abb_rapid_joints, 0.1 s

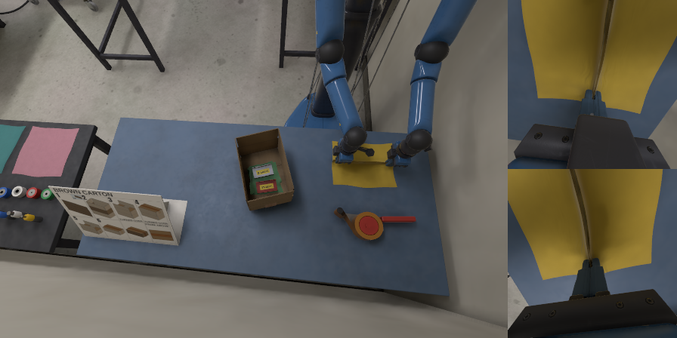R joints -22 21 55 0 -76 111, 508 -41 27, 0 0 -100, 100 1 0, 4. L joints -5 14 65 0 -79 -84, 506 177 26, 0 0 -100, -100 -1 0, 3. Torso joints 827. Base. Camera 950 -317 1067, -34 -9 -94, -9 99 -6
T_ROB_R: MoveAbsJ [-22.2,20.6,55.3,0.2,-76.0,111.5], vmax, fine, tool0;
T_ROB_R: g_MoveTo 4.0;
T_ROB_L: MoveAbsJ [-5.2,13.8,65.2,0.1,-79.1,-84.2], vmax, fine, tool0;
T_ROB_L: g_MoveTo 3.3;
Set_torso [826.5];
Set_base [0.0,0.0,0.0];

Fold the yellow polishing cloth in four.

T_ROB_R: MoveAbsJ [-22.2,19.7,60.2,-0.1,-79.5,111.6], vmax, fine, tool0;
T_ROB_R: g_MoveTo 6.4;
T_ROB_L: MoveAbsJ [-5.1,13.5,68.9,0.1,-82.5,-84.3], vmax, fine, tool0;
T_ROB_L: g_MoveTo 0.0;
Set_base [-0.1,-0.1,0.0];
